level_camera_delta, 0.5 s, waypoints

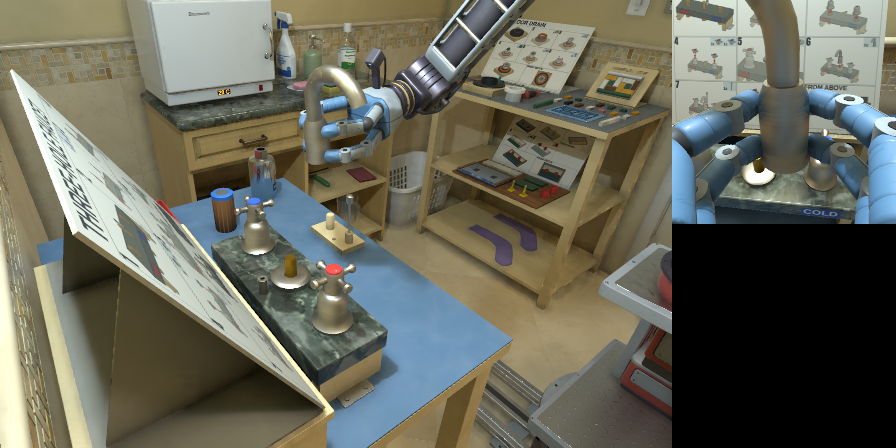R -17 213 580, -72 16 -68, -68 0 73, 29, tips 19 -22 146, 18 23 146, -18 23 146, -18 -23 145. Base. Camera 467, 1 52 85, 100 -3 0

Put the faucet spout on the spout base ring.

R477564415489501512485t500525488i500464482m500464483r500535483 B500500500
